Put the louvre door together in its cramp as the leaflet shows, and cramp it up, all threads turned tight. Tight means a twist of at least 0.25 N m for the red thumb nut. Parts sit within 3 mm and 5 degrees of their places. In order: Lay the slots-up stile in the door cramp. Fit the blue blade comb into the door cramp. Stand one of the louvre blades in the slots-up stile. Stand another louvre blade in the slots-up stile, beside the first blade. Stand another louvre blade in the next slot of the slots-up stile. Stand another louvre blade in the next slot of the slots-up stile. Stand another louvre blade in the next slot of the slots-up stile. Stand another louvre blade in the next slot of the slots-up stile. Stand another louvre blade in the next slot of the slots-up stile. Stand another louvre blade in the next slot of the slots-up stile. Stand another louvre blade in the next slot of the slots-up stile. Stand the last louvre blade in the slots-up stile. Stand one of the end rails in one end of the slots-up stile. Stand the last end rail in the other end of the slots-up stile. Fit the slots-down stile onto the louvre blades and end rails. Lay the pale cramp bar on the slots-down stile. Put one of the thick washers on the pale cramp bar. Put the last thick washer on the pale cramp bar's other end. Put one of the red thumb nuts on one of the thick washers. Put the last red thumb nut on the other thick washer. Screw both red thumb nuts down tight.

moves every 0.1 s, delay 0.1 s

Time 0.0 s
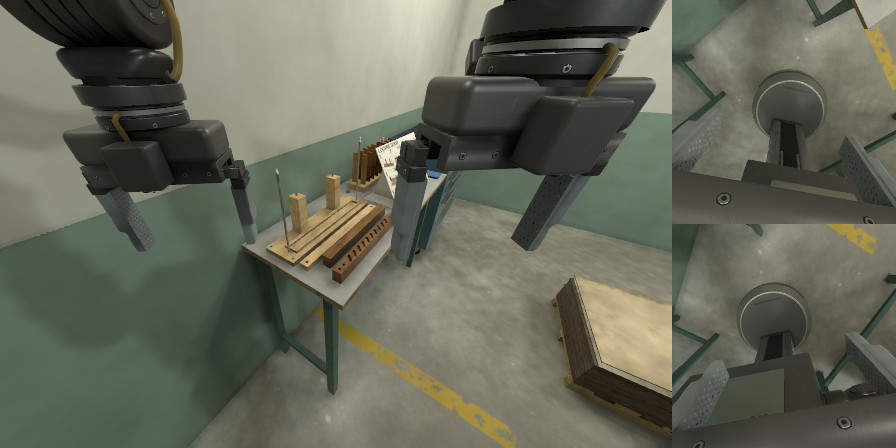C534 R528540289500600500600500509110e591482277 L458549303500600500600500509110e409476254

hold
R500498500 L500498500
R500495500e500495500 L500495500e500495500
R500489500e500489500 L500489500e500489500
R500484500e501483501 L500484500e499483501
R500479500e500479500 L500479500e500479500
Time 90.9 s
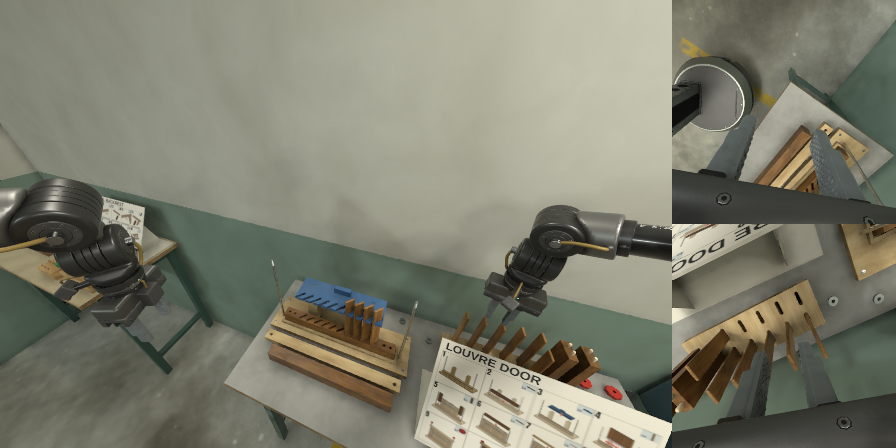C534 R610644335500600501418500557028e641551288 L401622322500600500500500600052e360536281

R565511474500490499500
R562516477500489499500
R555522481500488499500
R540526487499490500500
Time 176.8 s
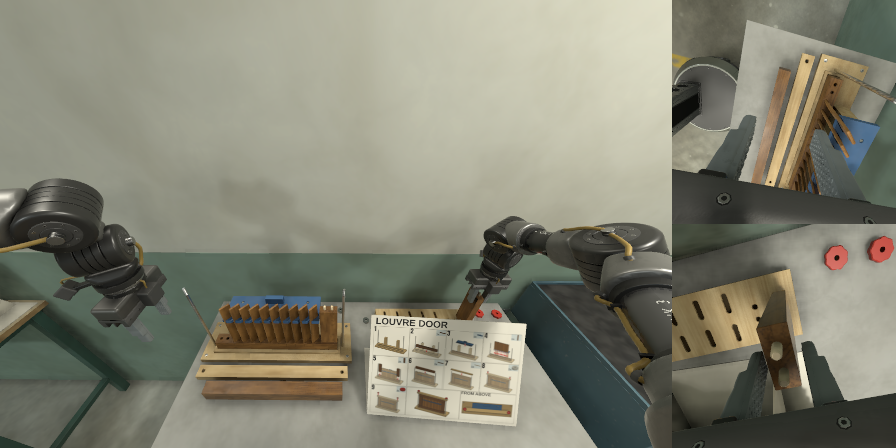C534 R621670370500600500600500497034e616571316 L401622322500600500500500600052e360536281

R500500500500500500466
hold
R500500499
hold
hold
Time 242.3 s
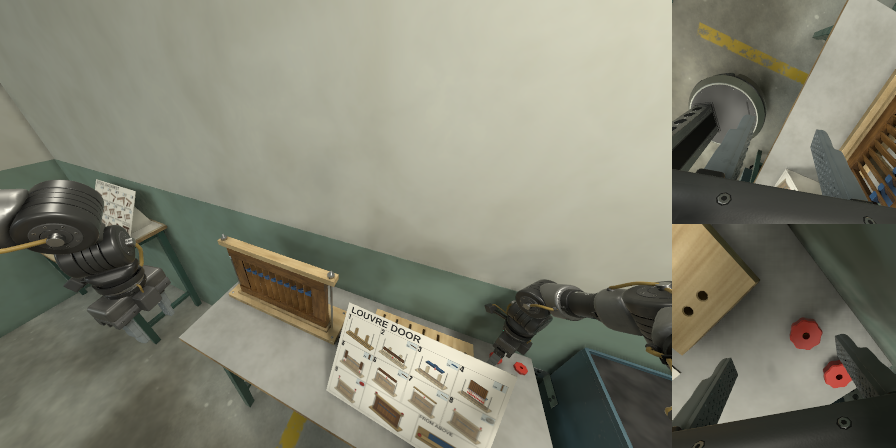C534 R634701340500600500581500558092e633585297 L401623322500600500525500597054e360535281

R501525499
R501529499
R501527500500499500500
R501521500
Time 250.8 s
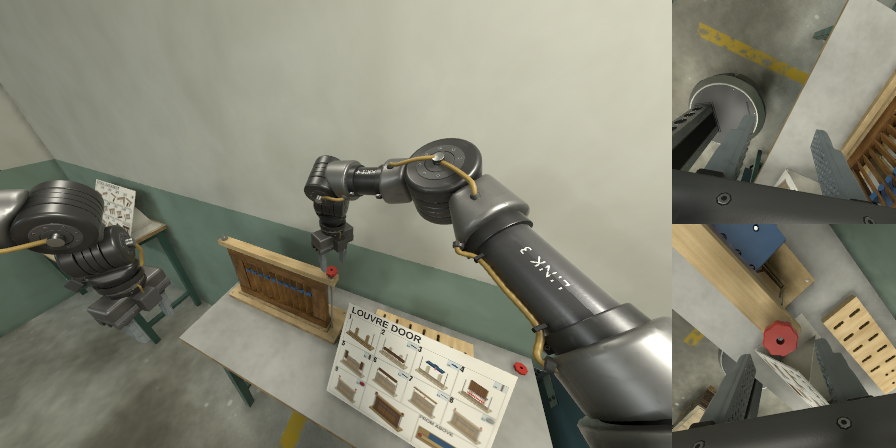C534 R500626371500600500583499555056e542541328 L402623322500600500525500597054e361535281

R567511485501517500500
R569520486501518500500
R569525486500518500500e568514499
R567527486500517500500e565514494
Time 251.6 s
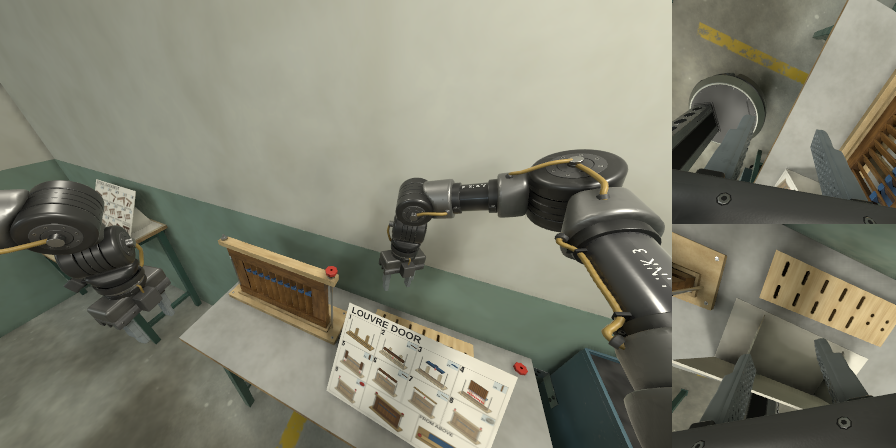C534 R548640360502600502599498514056e593546326 L402623322500600500525500597054e360535281

R566530486500513500500
R565530485500512500500
R564529484501510499500
R565530483501509499500e548523468
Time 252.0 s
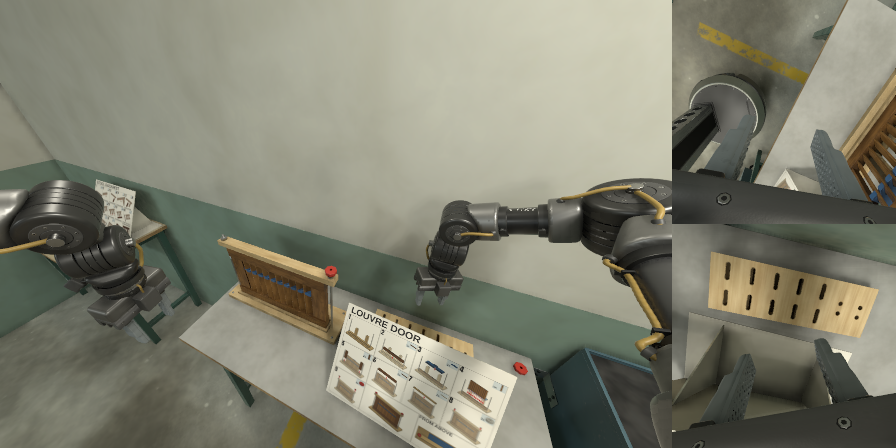C534 R573652354502600503600498496056e613554317 L401623322500600500525500597054e360535281

R565529483501508500500
R566528483501508500500
R567529482501508500500
R566529482501509499500
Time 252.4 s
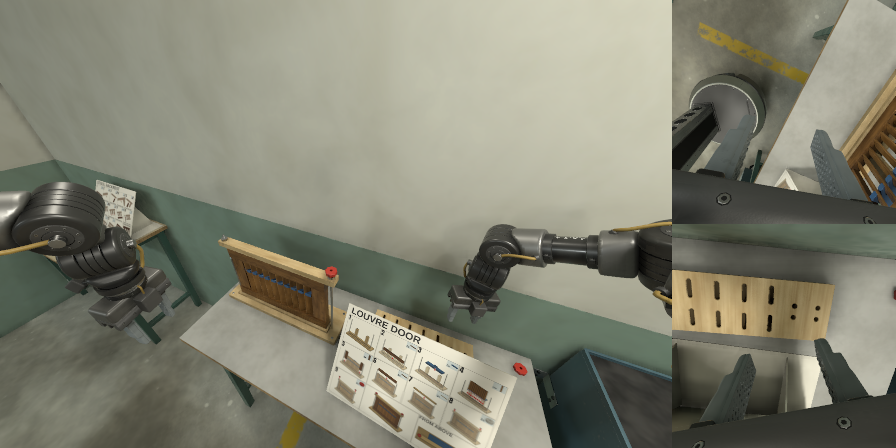C534 R598664347503600503599498485056e630563305 L401624322500600500525500597054e360535281

R566530482501510499500e528519464
R564530484502511500500
R565531486502514500500
R564533488502516500500
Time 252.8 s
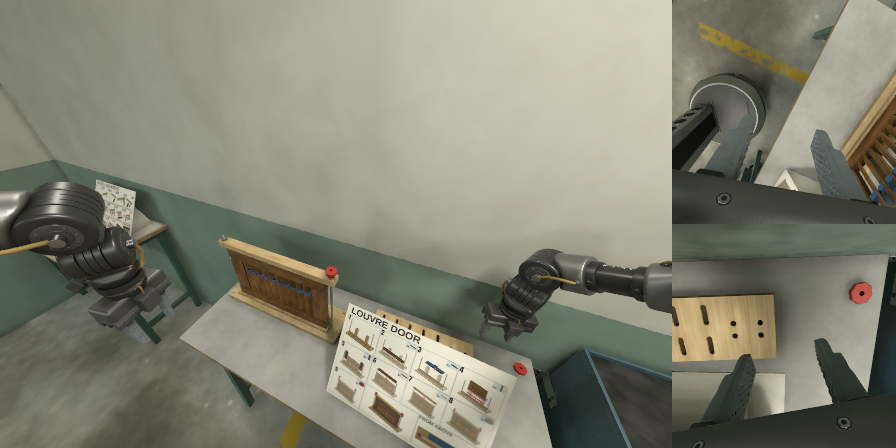C534 R623675340504600504596498472056e640570291 L401623322500600500525500597054e360535281

R563536490502519500500
R556538492502518500500
R544537495501516500500
R527533497501511500500
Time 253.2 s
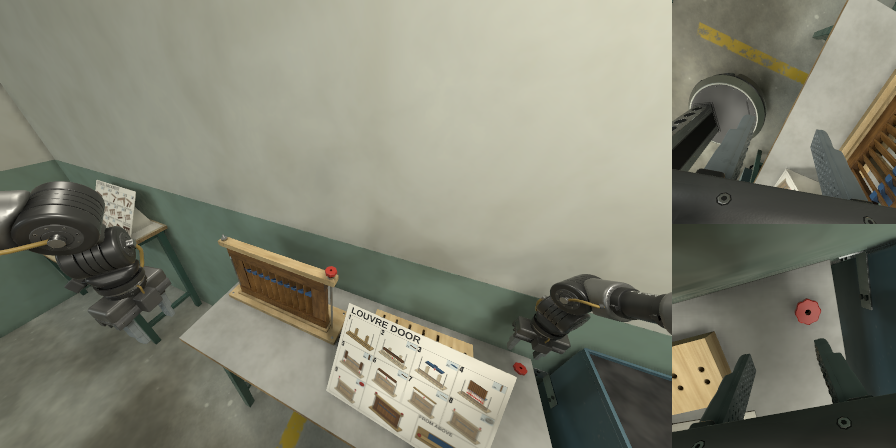C534 R647689335504600505587499451056e643578286 L401623322500600500525500597054e360535281

R513528499
R503520500
R499510501
Re499500502
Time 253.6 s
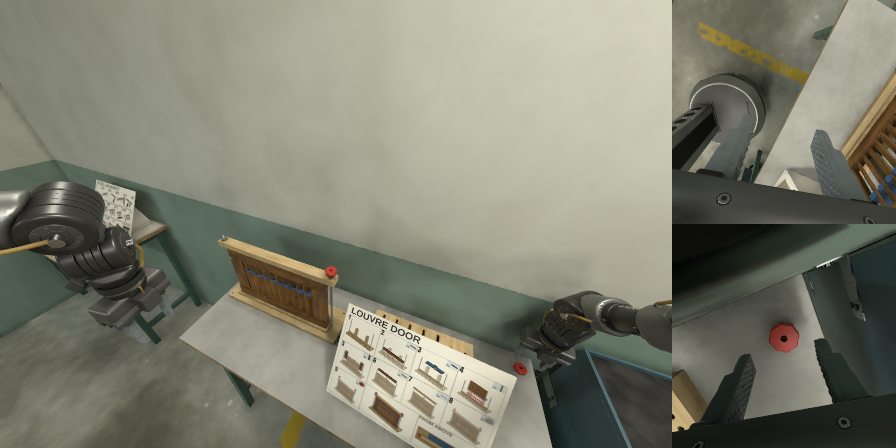C534 R655700334505600505582499443056e639586288 L401623322500600500525500597054e360535281

hold
hold
hold
R500511500
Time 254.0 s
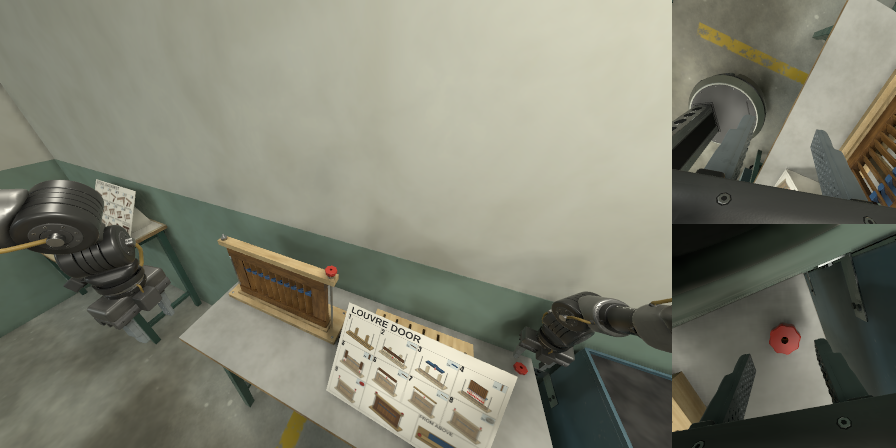C534 R655700334505600506582499443056e639585289 L401623322500600500525500597054e360535281

R500522500
R500529500
R500528500500501500500
R500524500
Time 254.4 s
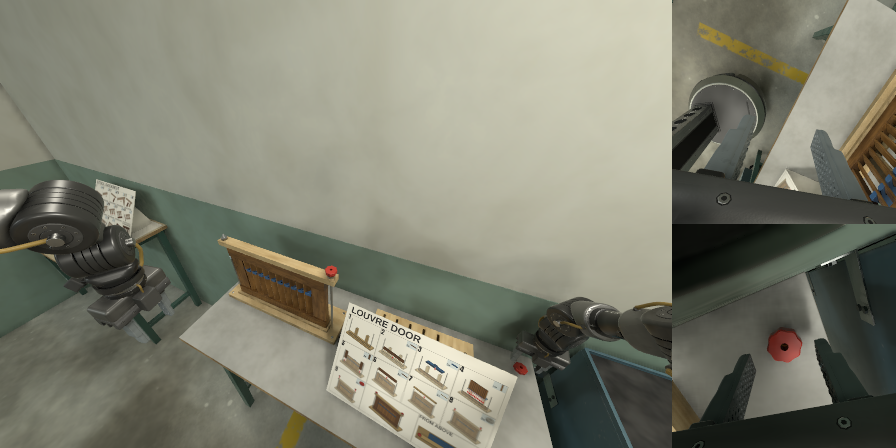C534 R655707334505600506582500443056e636591291 L401623322500600500525500597054e360535281

R500518500
R500509500
hold
R500500500
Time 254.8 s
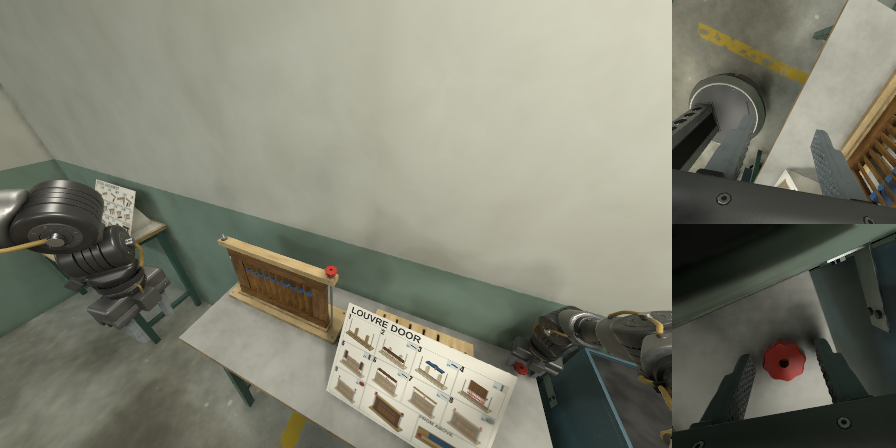C534 R655715334505600505582499442056e632598292 L401623322500600500525500597054e360535281

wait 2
R500500500500500500460
R500500500500500500460
R500500500500500500460
R499500500500500500460
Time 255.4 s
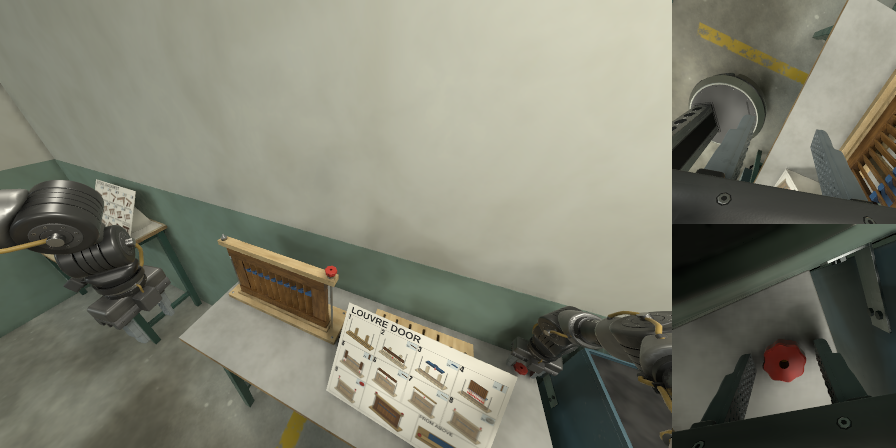C534 R655715334505600506582500442048e632598292 L401623322500600500525500597054e360535281

R500500500500500500466
hold
R500493500
R499483499500499500500
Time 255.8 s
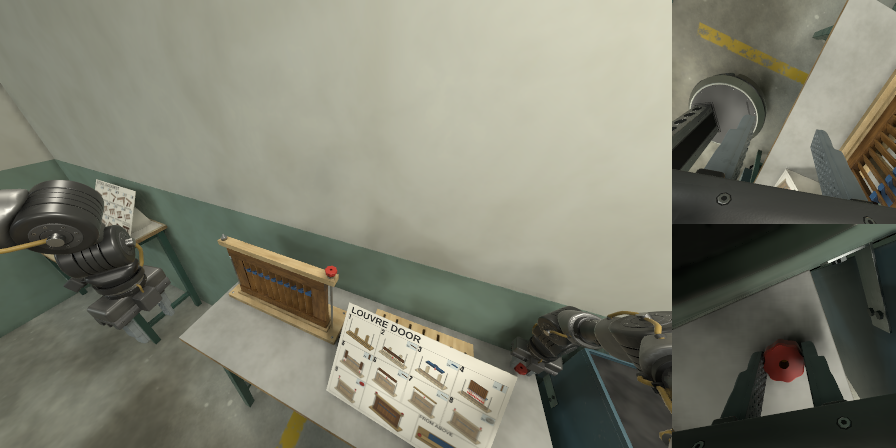C534 R655715334505600506582500442033e632598292 L401623322500600500525500597054e360535281

R494468499500494500500e518467495
R486455499499487500500e521456492
R477445500498483500500e521453489
R469441502498481500500e518456489
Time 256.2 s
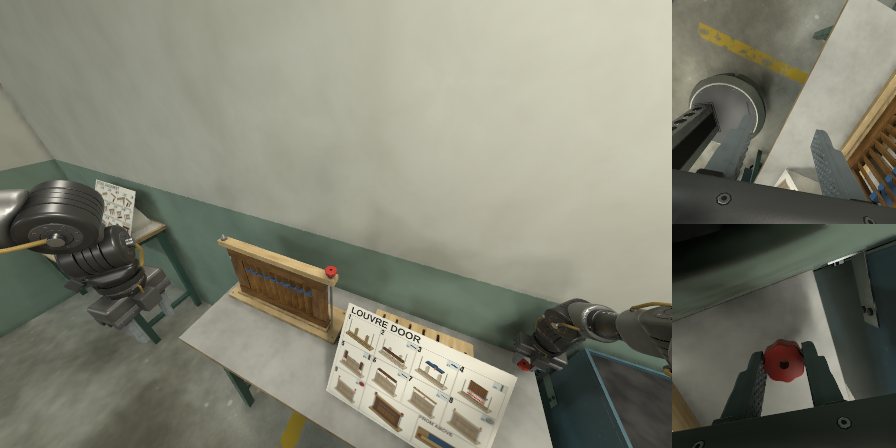C534 R651702334504600506587499451033e640583289 L401623322500600500525500597054e360535281

R464441504498483500500e512460493
R461441507498487501500e508467495
R461442510498492501500e503471500
R460443511498494501500
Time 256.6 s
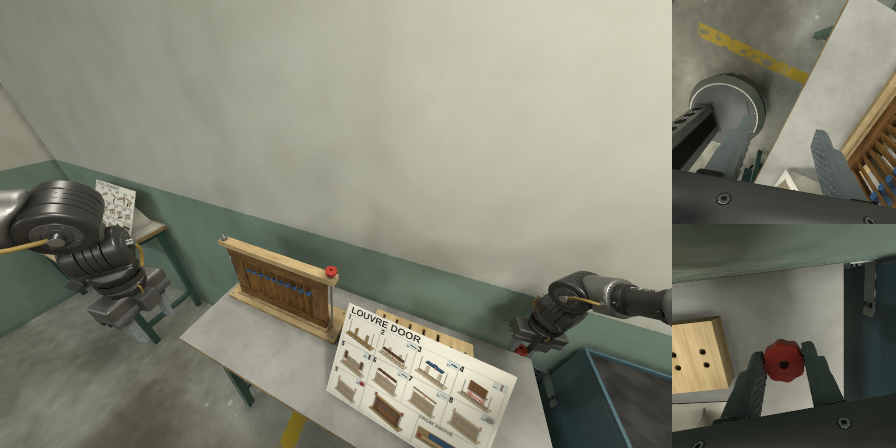C534 R640682336503600505595498468033e643572286 L401623322500600500525500597054e360535281

R459443512498495500500
R459444511498495500500
R459444512498494500500
R459443512498493501500
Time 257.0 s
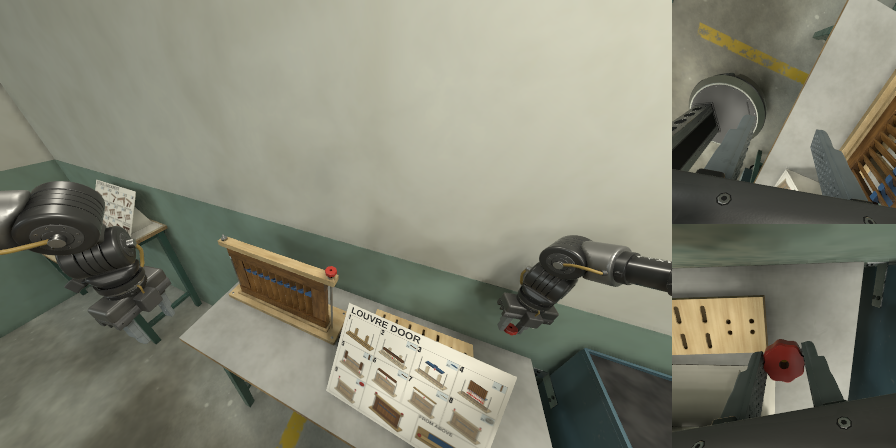C534 R625661340503600504597498475033e643563288 L401623322500600500525500597054e360535281

R459444511498492501500e485471518
R458444510498491501500e480463520
R458445510498490500500e476454520
R459446510499490500500e473452518
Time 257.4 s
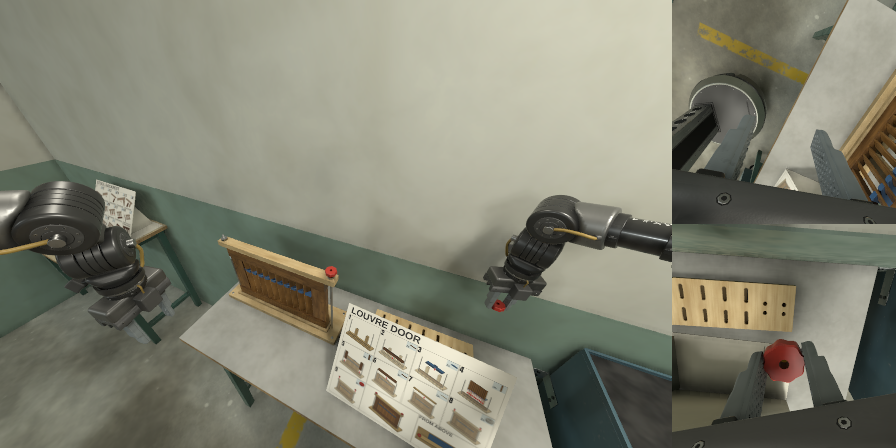C534 R609639345501600502599499486033e638552294 L401623322500600500525500597054e360535281

R464452508499491500500e474456514
R473463506498493501500e479469510
R483477503
R493489502
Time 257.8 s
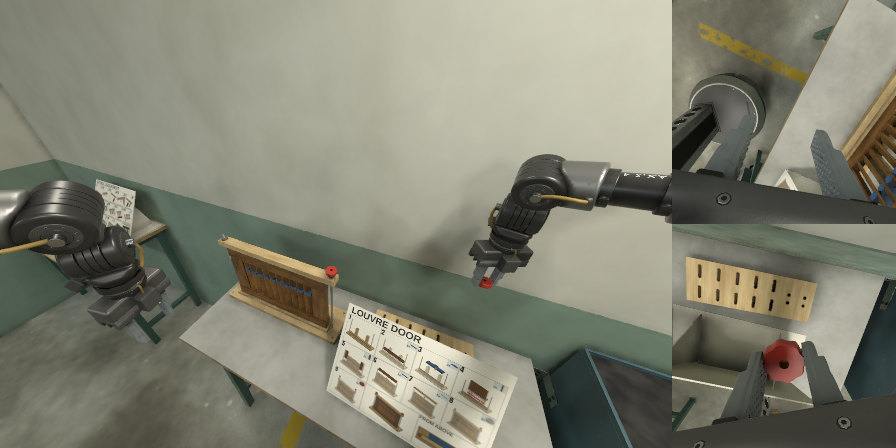C534 R596621348501600501600499498033e629536299 L402623322500600500525500597054e361535281

hold
hold
hold
hold
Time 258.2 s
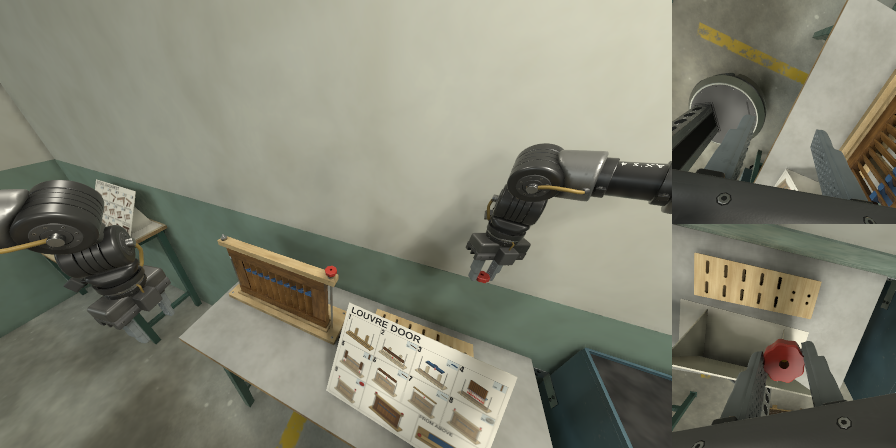C534 R594618349500600500600500499033e627534300 L401623322500600500525500597054e360535281

B500500504
B500500511
B500500520
B500500528
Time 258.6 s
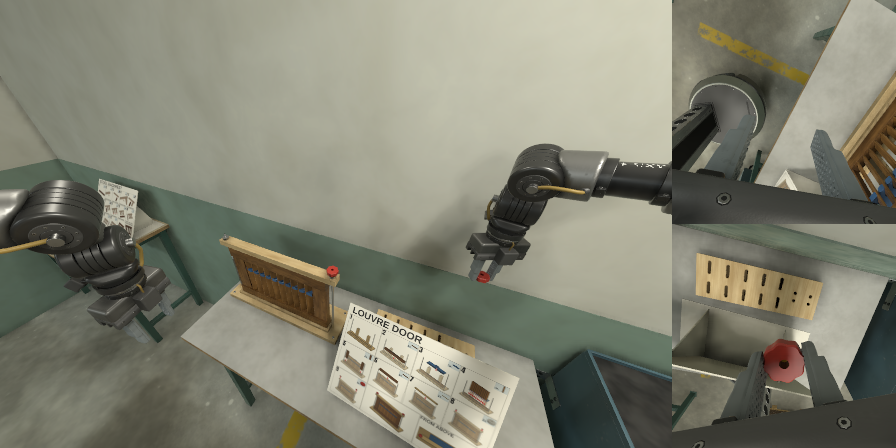C534 R594618349500600500600500499033e627534300 L401623322500600500525500597054e360535281

R497499500 L498500499 B500500536
B500500543
R497499500500499500500 B500500550
L499500499 B500500557
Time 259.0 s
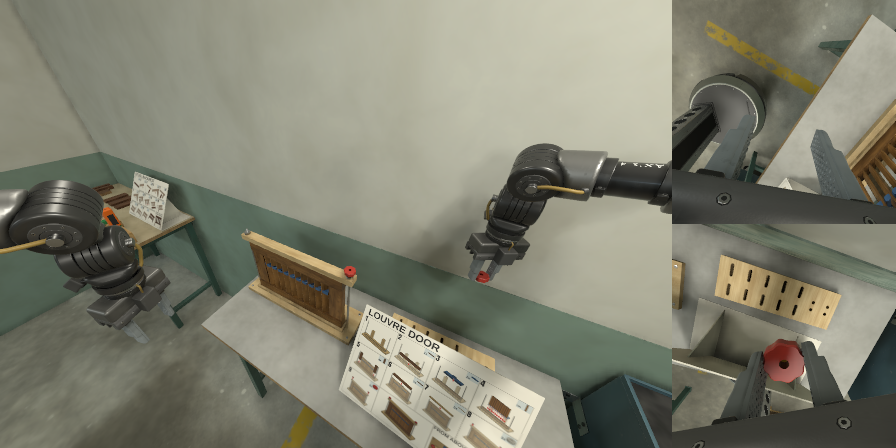C534 R593618349500600500600500499033e627534300 L401623321500600500525500597054e360535281

B500500563
R500500500 L499500499 B500500569
B500500573
B500500577
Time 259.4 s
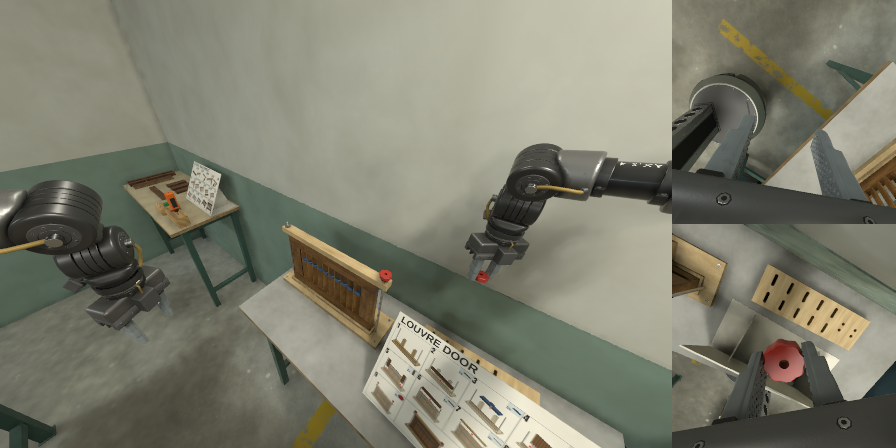C534 R593618349500600500600500500033e627534300 L401623321500600500525500597054e360535281

B500500581
B500500583
R499499499 B500500585
B500500587
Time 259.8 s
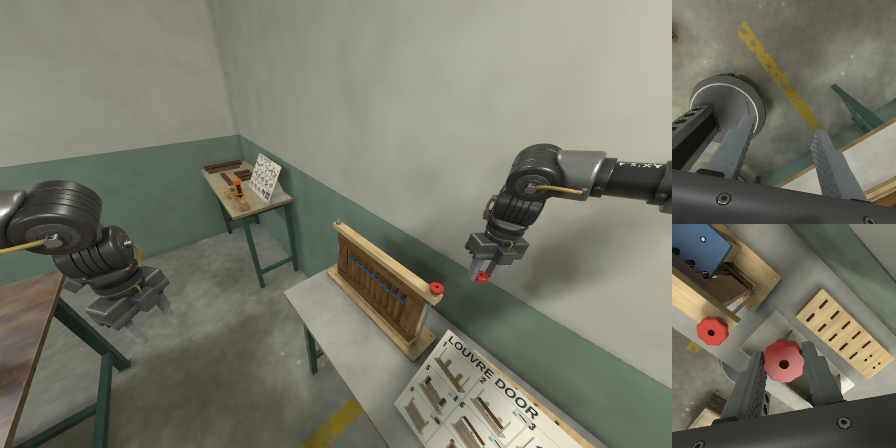C534 R593618349500600500600500500033e627534300 L401623321500600500525500597054e360535280

B500500587
B500500586
B500500584
B500500582
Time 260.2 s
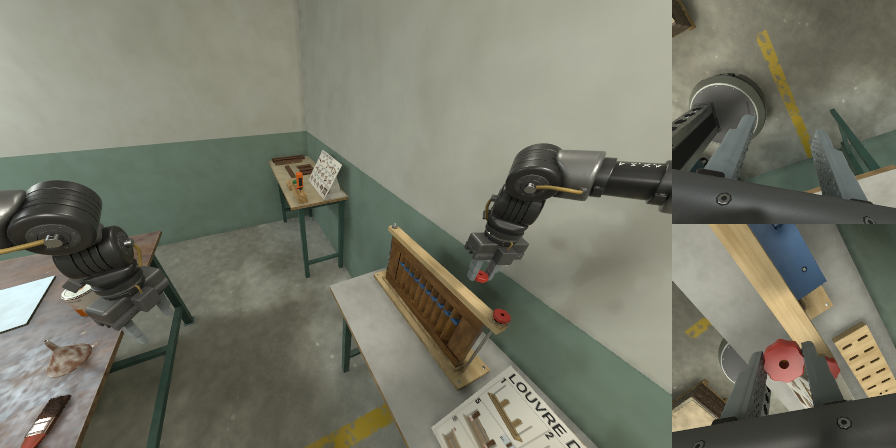C534 R593618349500600500600500500033e627534300 L401623321500600500525500597054e360535280

B500500578
B500500575
B500500570
R501500500 B500500566
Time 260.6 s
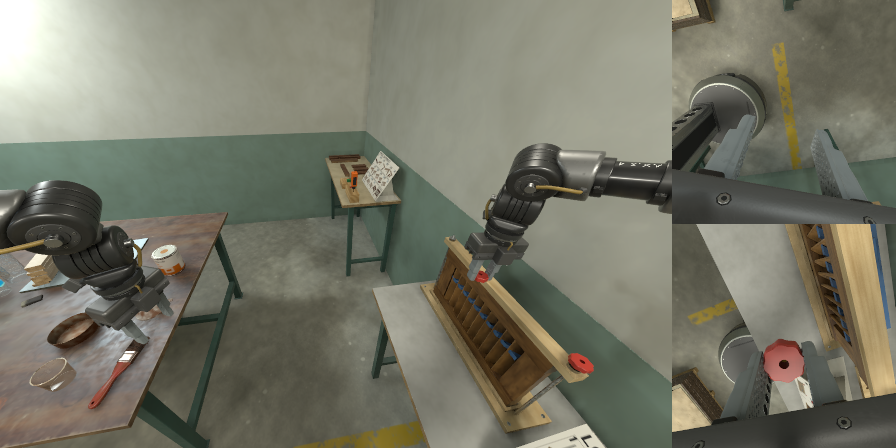C534 R593618349500600500600500500033e627534300 L401623321500600500525500597054e360535280

B500500559
R501500499 B500500553
B500500546
B500500539
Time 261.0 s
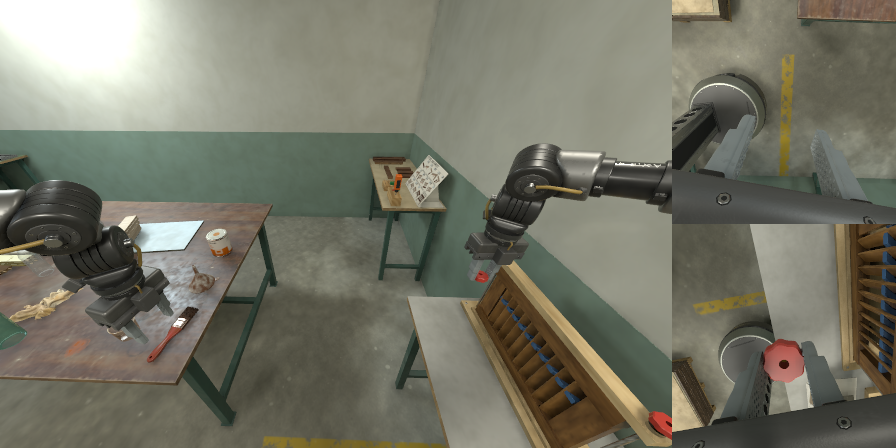C534 R593618349500600500600500500033e627534300 L401623321500600500525500597054e360535280

L502499500 B500500530
R502500500 B500500523
B500500515
R502500499 L501500501
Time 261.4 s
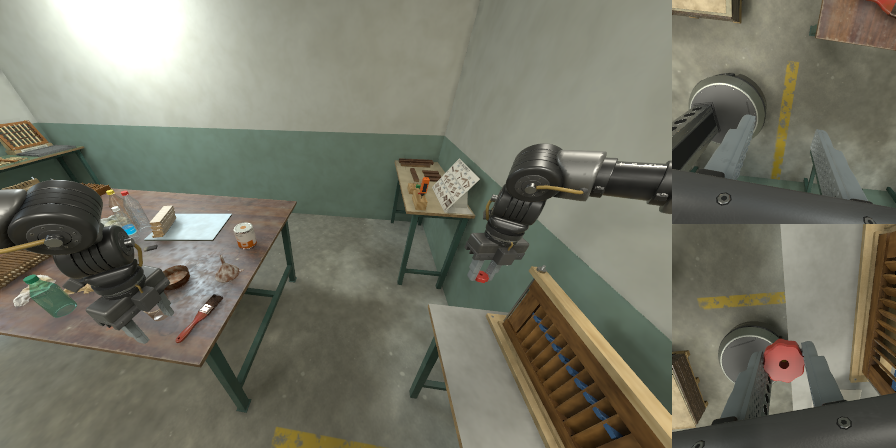C534 R593618349500600500600500500033e627534300 L401623321500600500525500597054e360535281

B505500497
R501500499 L501500500 B513500487
B524500477
R501502504 L501502505 B534499468
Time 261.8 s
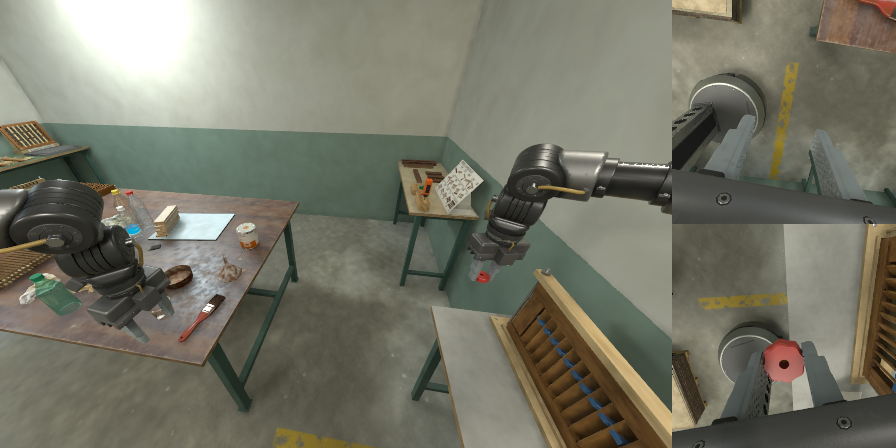C534 R594617349500600501600500500033e628534302 L401623322500600501525500597054e360535283

R501503505499501500500 L501502506 B544498460
R502503505 B551498453
L502500503 B558497448
B563497443
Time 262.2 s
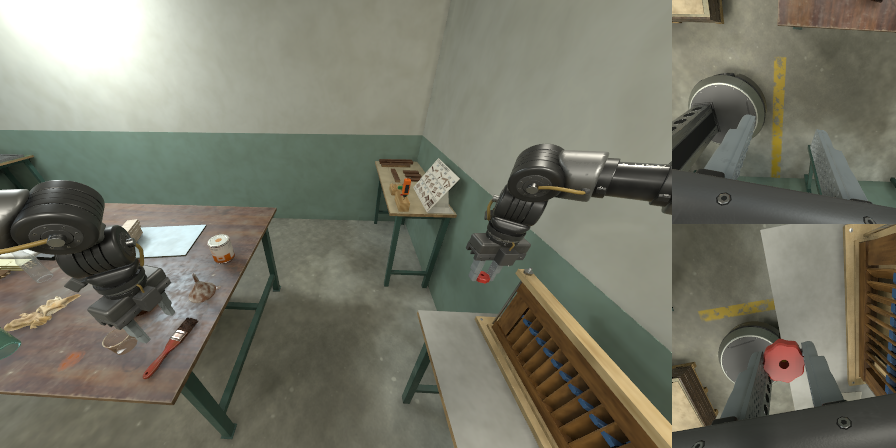C534 R594618349500600500600500499033e628534300 L402623322500600500525500597054e361535281

B566496440
B568496438
B569496438
B568496440
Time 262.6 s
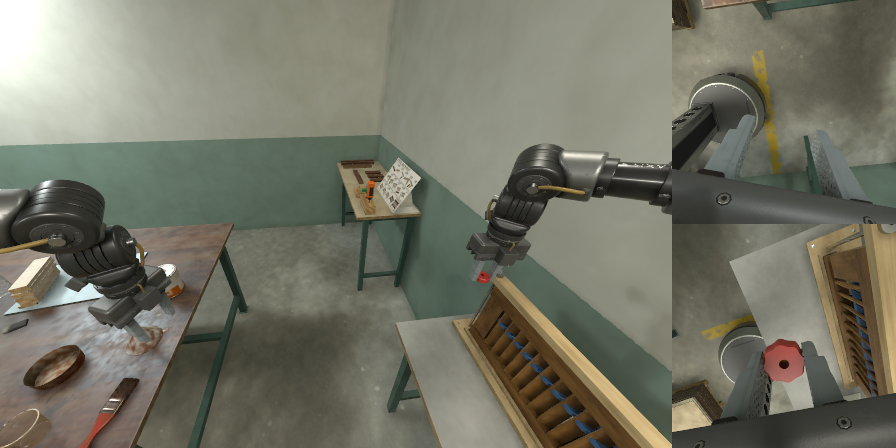C534 R594618349500600500600500499033e628534300 L402623322500600500525500597054e361535281

B564497443
B560497447
R501499497 B552497453
B544498459
